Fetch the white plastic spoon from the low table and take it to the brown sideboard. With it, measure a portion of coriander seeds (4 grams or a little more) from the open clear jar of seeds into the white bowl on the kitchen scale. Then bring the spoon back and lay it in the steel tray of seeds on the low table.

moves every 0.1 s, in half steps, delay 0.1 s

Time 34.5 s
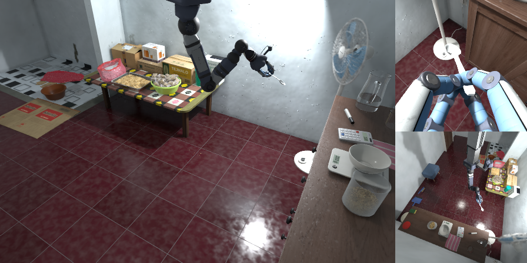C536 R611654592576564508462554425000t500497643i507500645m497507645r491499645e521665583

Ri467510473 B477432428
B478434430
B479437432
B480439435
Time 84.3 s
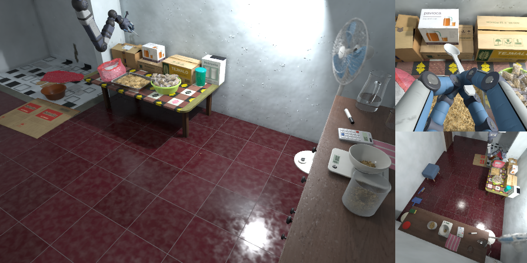C536 R359665852539564566537554425000t500497643i507500645m496506645r491498645e312676773

R500538500e503542503
R500526500e506538511
R500512500e506520509
hold
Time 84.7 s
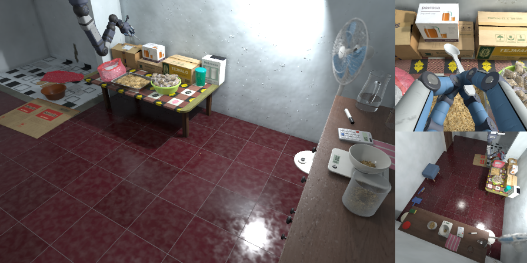C536 R359671852539564566537554425000t500497643i507500645m496506645r491498645e313683775

R500500500
hold
Rm504457447
R500504500
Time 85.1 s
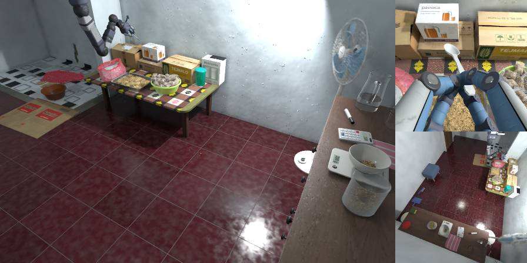C536 R359671852539564566537554425000t500497643i507500645m496506645r491498645e313683774

R498516498500498498500
R495534495
R490560490497496497500
R487580488497494495500
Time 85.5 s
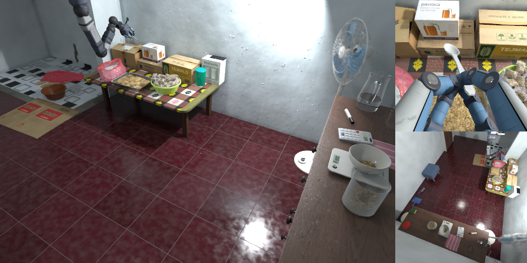C536 R358678851539564566539553425000t500497643i507500645m496505645r491498645e309685769

R487594486496492493500
R485598487496490493500
R483598487496490493500m505457448
R483598487496492493500
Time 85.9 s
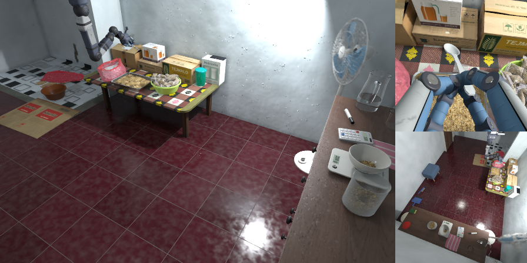C536 R355698848538565566547548426000t500497643i507500645m496505644r491498645e301687755

R484600485496492493500
R486600485496492493500
R486600485496492493500
R485598487496492493500
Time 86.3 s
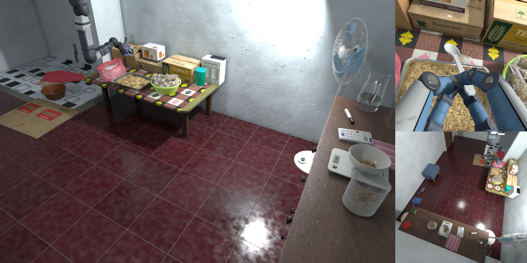C536 R352720845538565566554543428000t500497643i507500645m496505644r491498645e296687746

R485598487497492495500
R485598487497492495500
R485598487496490493500
R485594487498492492500
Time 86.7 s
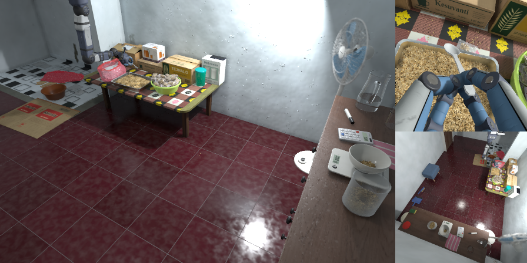C536 R348741843536565567560539430000t500497643i507500645m496505644r491498645e294687743

R488584490499494494500
R492572493501494496500
R496558501503496497500
R498550500503500497500
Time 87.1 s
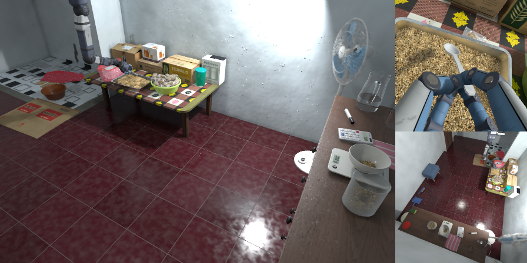C536 R347757841536563569564537433000t500497643i507500645m496505644r491498645e296687745

R498544502503500497500
R500538502505500497500
R500528502
R500518502502500500500
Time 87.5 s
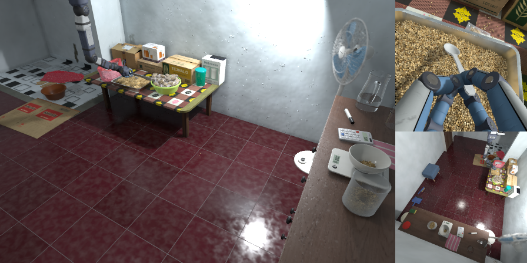C536 R347765842538559571565538434000t500497643i507500645m496505644r491498645e298687750

R500510502
hold
hold
hold
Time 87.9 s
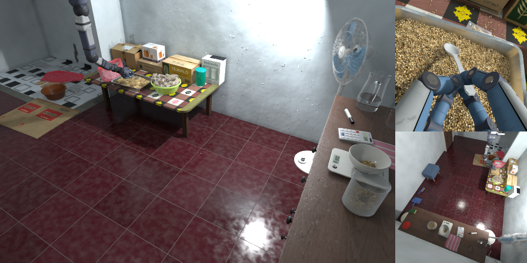C536 R347766842538559571565538434000t500497643i507500645m496505644r491498645e299687751

R499504496498500500500t500518486i477503485m503464466r532502476
R499510494497500503500t500506496i493501496m502487492r511501494
R498520490495500503500t500499500i500501500m501500500r501500500
R497528488495500503500i500501500m500500499r500500499
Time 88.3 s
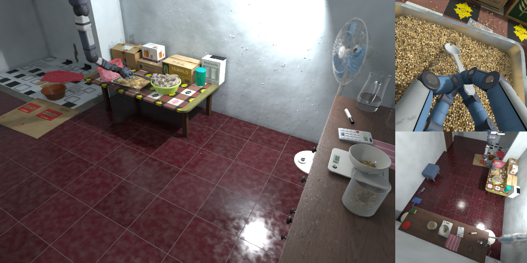C536 R346768841537561570565537433000t500495644i509499646m496507646r489498646e299687751

R497534486t500500499i500500499m500500499r501500499
R497536486498502500500t500500499r501500499
R497536488t500498499i502500499m501501499r500500499
R496532491r501500499
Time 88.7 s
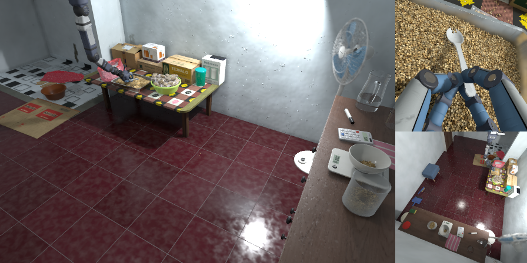C536 R346776838537563569564537432000t500493644i511500646m496509646r487498646e301687755

R498524492t500498500i501501499m501501499
R499518494m501501499
hold
hold
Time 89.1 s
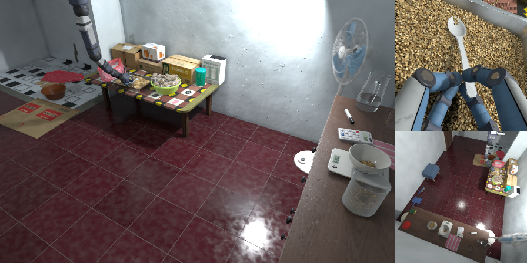C536 R345779837537563569564537432003t500492643i513500646m496511645r487498646e303687758

Ri499500500
Ri499499500
Rt500499500m501500500r501500500
Rt500493501i504500500m503506500r496501500
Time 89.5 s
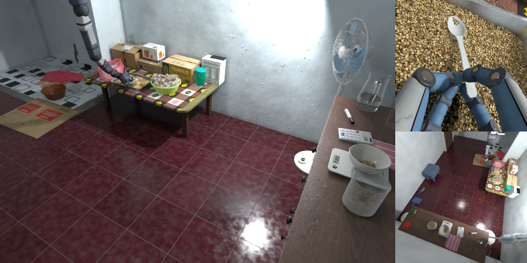C536 R345779837537563569564537432004t500491643i513500646m496511645r487498646e303687758

Rt500488502i510500500m504512501r492502500
Rt500486502i515500500m504517501r488502500
Rt500487502i513500501m501514502r487501501
Rt500488501i511500501m500511501r484501501
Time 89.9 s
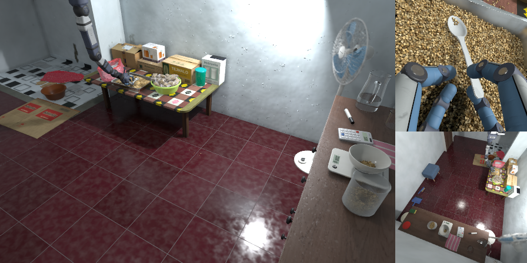C536 R346779837537563569564537432034t500476646i526500646m500526646r478499645e303687758

Rt500488501i510500501m500510501r481501501
Rt500488500i511500500m500510500r478501500
Rt500489500i512500500m500511500r476502499
Rt500489500i512500500m500511500r476502498
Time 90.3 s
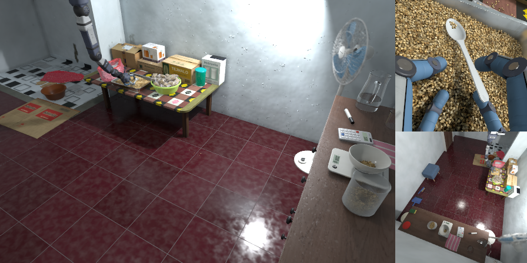C536 R346779838537563569564537432062t500461646i539500647m500538646r458499646e303687758

Rm500509500r480502498
Rm500505500
Rr493501499
R494504489r497501500
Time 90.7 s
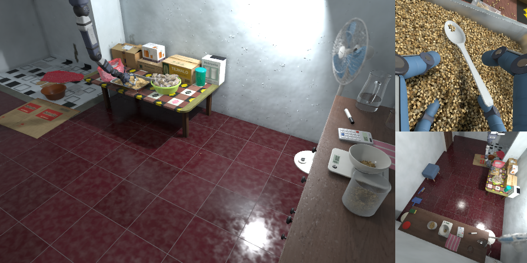C536 R346779838537563568563537432077t500453647i546500647m500546646r442500645e303687758

R493502487r500501501
R492500483r503501501
R494494481500502500500r504501501
R495486479r505501501
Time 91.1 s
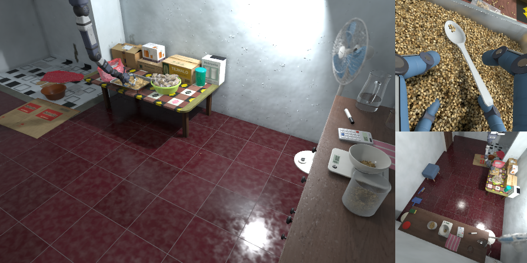C536 R345778836537563568563537432077t500453647i546500647m500546646r446500646e301687756

R493478477498500500500r504501501
R492468473496500501500r503500500
R491456469495502503500r502500500
R494444473495502503500
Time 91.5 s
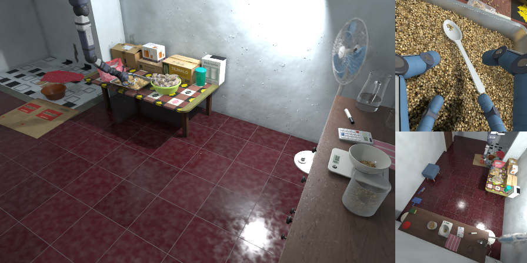C536 R344772831537565566562536430077t500453647i547500647m500547646r451501647e295687745

R494438475495502503500
R494432475495502503500r501499500
R495424479495502503500
R496420482496502501500r501500500
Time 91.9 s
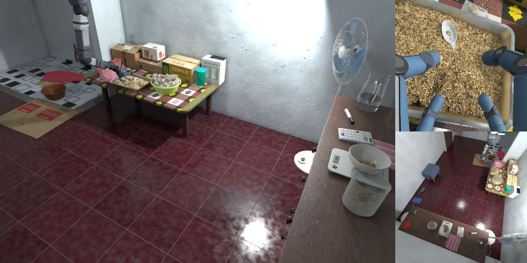C536 R343757825536569563560534427077t500453647i547500647m500547646r452500647e289685734

R497420486496502501500
R497434488
R501454494498502500500
R502474498
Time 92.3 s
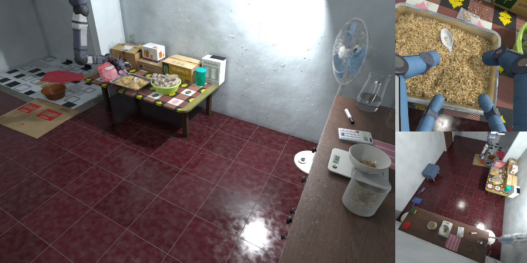C536 R342743822537571560558533426077t500453647i547500647m500547646r453500647e285684729

R500490500
hold
hold
hold
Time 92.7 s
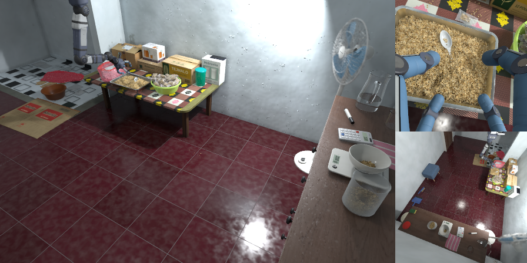C536 R342742822537571560558533426077t500453647i547500647m500547646r453500647e285683728

hold
hold
hold
hold
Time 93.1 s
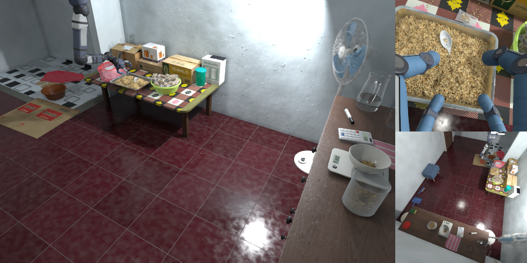C536 R342742822537571560558533426077t500453647i547500647m500547646r453500647e286683728

hold
hold
hold
hold
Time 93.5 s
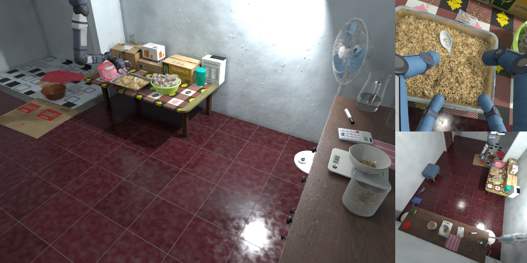C536 R342742822537571560558533426077t500453647i547500647m500547646r453500647e286683728

done
